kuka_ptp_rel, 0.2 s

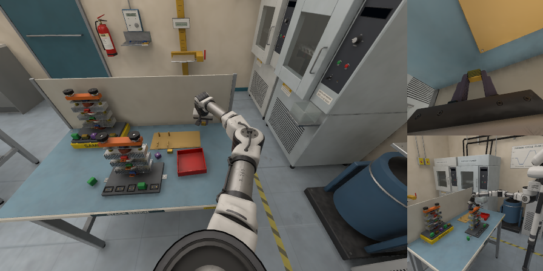R joints 22 86 -94 56 -104 66 -141, 985 76 57, 37 1 -93, 2 100 2, 29. Torso joints 669. Base. Camera 252 8 645, 72 7 -69, 9 -100 0

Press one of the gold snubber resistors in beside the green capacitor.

PTP_REL {A1 4.24, A2 2.92, A3 1.13, A4 11.52, A5 -0.31, A6 4.06, A7 6.03}
GRIP(16.7)
SET_torso({t1 -2.4})
